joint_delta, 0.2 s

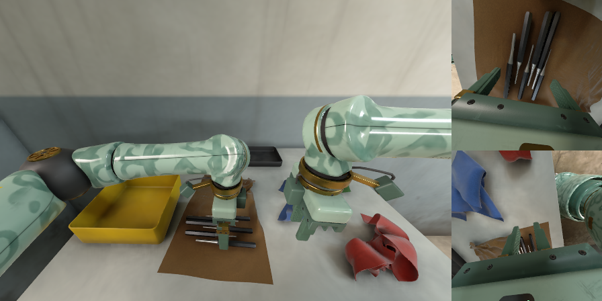R joints 128 43 -95 128 144 -108 33, 407 -151 953, 0 0 -100, -100 9 0, 28. L joints 106 13 -88 101 129 -113 31, 465 0 874, -1 1 -100, 100 -8 -1, 104. Torso joints 189. Base. Head 0 32. Camera 226 0 1243, 85 0 -52, 0 -100 0

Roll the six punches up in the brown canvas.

L496500499499496501498500 E499500
